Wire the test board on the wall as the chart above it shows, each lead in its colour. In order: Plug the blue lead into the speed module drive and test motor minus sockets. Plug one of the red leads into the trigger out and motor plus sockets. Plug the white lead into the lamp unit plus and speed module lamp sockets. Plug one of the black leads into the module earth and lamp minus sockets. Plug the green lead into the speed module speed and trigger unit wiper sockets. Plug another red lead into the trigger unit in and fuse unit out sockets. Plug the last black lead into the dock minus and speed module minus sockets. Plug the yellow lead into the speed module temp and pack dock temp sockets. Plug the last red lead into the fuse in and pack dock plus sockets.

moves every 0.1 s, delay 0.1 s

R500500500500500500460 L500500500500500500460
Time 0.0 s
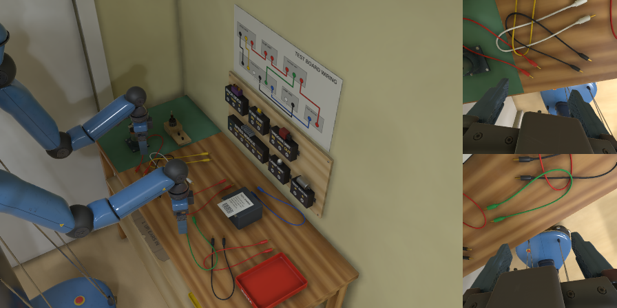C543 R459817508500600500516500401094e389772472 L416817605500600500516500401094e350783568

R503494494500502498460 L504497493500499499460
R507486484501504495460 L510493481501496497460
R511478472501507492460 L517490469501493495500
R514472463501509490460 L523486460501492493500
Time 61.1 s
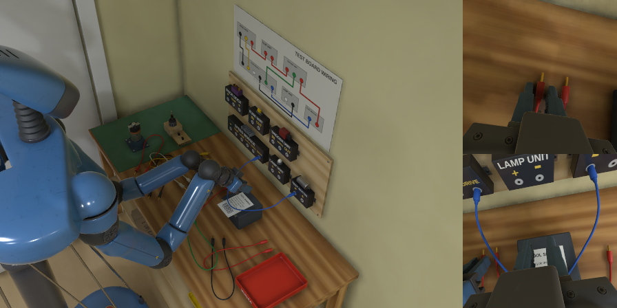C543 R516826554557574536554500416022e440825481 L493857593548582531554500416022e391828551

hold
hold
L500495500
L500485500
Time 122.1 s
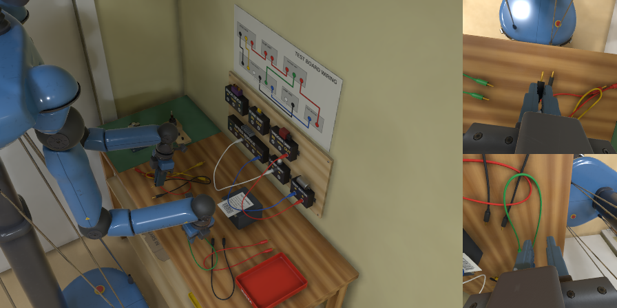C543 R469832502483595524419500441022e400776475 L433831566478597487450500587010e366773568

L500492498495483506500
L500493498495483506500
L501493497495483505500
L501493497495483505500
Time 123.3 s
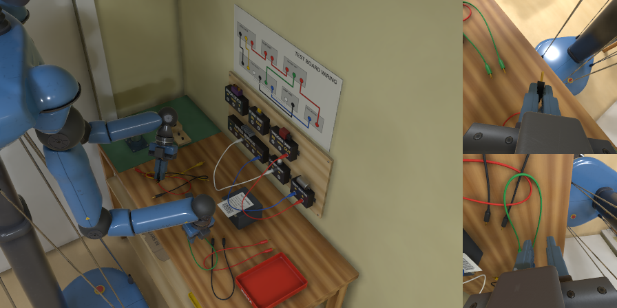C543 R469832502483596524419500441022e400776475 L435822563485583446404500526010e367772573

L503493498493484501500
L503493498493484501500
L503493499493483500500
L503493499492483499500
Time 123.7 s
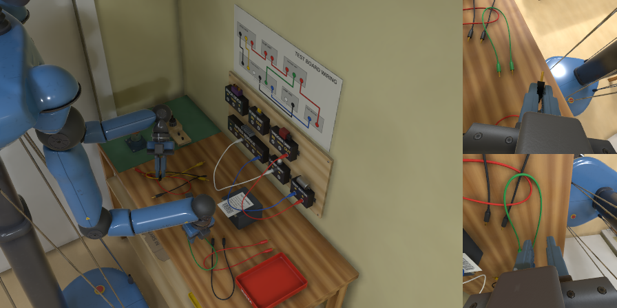C543 R469832502483596524419500441022e400776475 L436819562499576435400500501010e362773574

L504492499492483499500
L504492499493483499500
L504492499493484498500
L505489499492484497500
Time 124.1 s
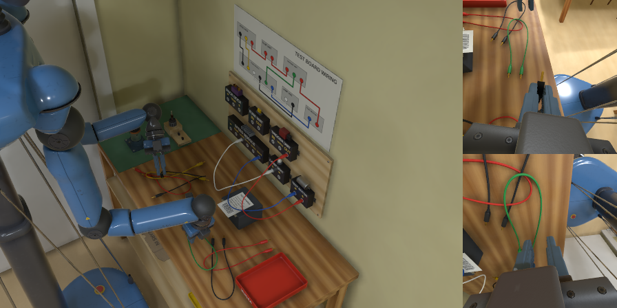C543 R469832502483596524419500441022e400776475 L438816562516569429402500478010e355775572

L505484499492484496500
L505477499491484496500
L506469500491485495500
L507460500490486494500
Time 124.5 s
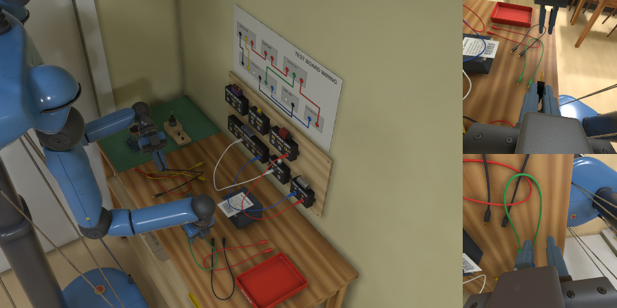C543 R469832502483596524419500441022e400776475 L440807561539557428412500453010e347776569

L507453499489487493500
L507449499490489492500
L508446499490490492500
L508445500490491492500
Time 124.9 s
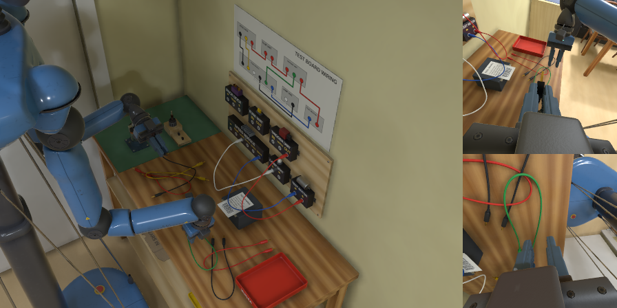C543 R469832502483596524419500441022e400776475 L444786561558541429422501437010e340776566

L507444500491491491500
L507444500492491491500
L507445500492491491500
L507445500492491490500
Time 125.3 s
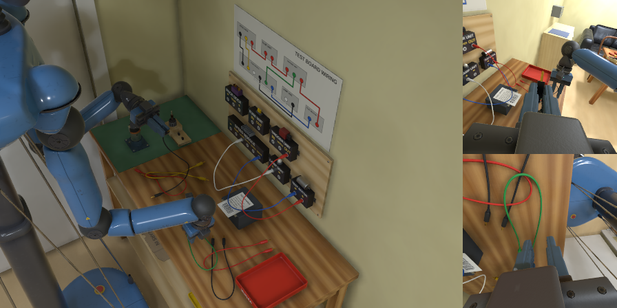C543 R469832502483596524419500441022e400776475 L447761561571524434432500427010e339776565

L507445500492491489500
L507444501492491490500
L506444501493491490500
L506446501494491490500
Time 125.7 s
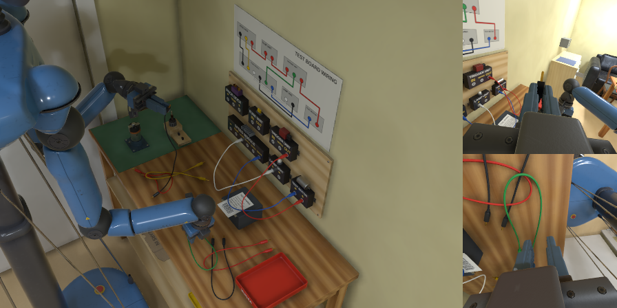C543 R469832502483596524419500441022e400776475 L450737561582505443443500418010e340776566

L507448501495491491500
L511458500498492495500
L515470497501494501500
L517488495504496508500
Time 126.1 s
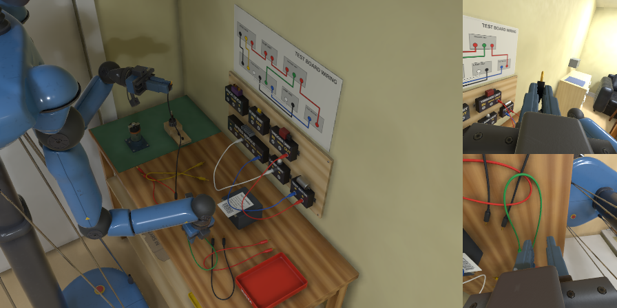C543 R469832502483596524419500441022e400776475 L454717561588494454454501411010e346776568

R500500500500501500500 L519504495506498513500
R500500505502502502500 L519512495507499516500
R499500511506503504500 L517515494508500517500
R499500519509506506500 L516516494508500517500
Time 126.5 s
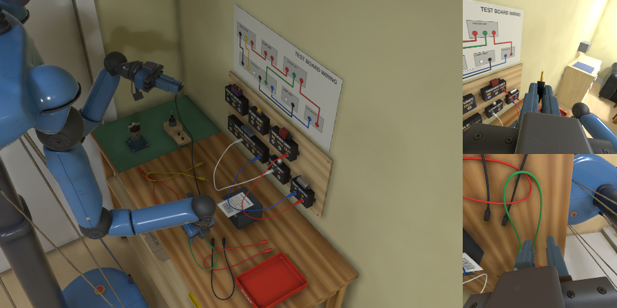C543 R469832503481595527418500443022e401776475 L462718559589516457456500410010e362774572

R499500525512508508500 L517515494508500517500
R499500527514508509500 L517514494508500517500
R499499526515509508500 L516515495508500517500
R499499526515509507500 L513515495507500515500
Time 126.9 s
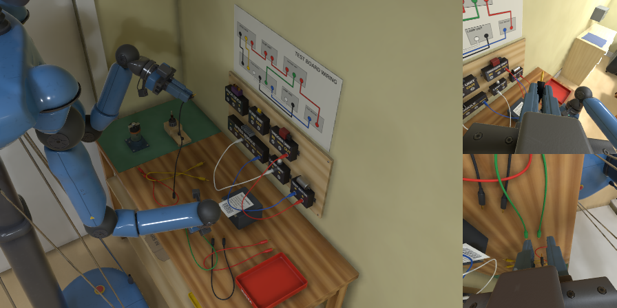C543 R469832514475585546412499453022e404776475 L469725556581543460456500410010e378768572

R499499525514508507500 L510514496506500512500
R499499516509505504500 L505509498
R500499506 L501503499501500502500
R499499501501501500500
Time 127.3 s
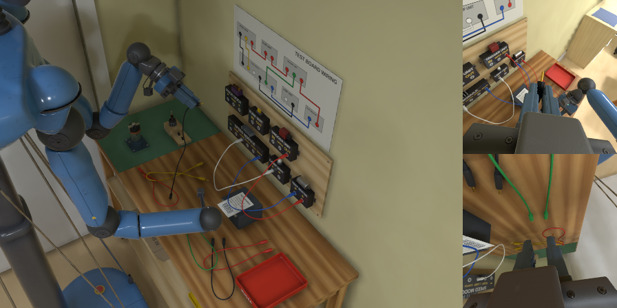C543 R469832522474574561408500461022e406776475 L473730554574557464456501410010e386764571

hold
R500500499500500500500
R500500502501500501500 L500501500
R500500512507504503500 L501506500
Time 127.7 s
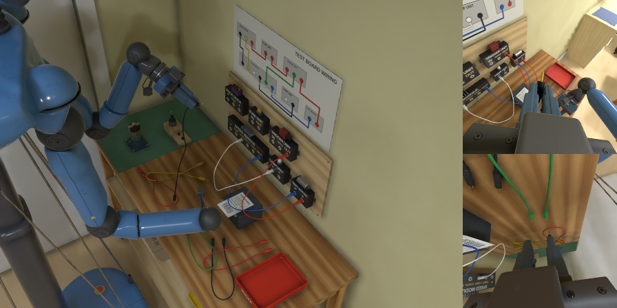C543 R469832523474574562407500462022e405776475 L473730554574557464456501410010e387764571

R500499522512507504500 L501510500
R500498521512507504500 L500510500
R500498516509505503500 L499508500
R500499508505503502500 L499504500
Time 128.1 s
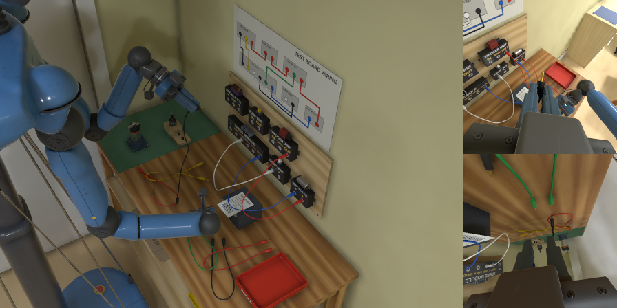C543 R469832530476563574405500469022e406776475 L474734554574557464456500410010e384765571

hold
hold
hold
R498501501500499500515
R494508508501496500500
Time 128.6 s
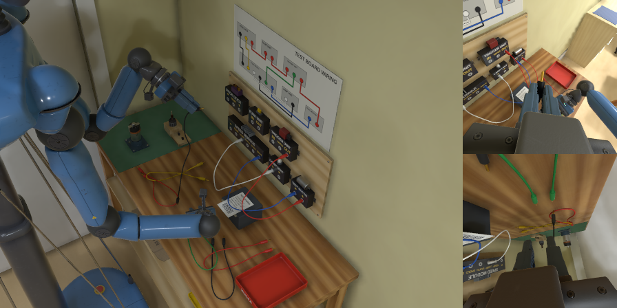C543 R469831532477559577404500472022e406776475 L473735554574557464456500410010e383766571

R489516517502493500500
R483524525502489501500
R480529530502487501500
R479528532502488501500
